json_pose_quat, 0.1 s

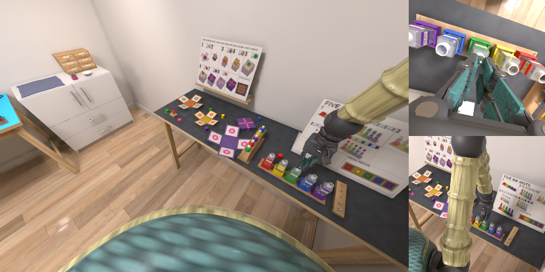R 523 -330 120, 0 0 -100, 45 89 0, 10. Camera 128 16 623, 67 14 -73, 21 -98 0
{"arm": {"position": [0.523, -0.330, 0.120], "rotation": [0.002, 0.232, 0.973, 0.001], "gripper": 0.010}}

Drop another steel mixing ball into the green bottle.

{"arm": {"gripper": 0.000}}
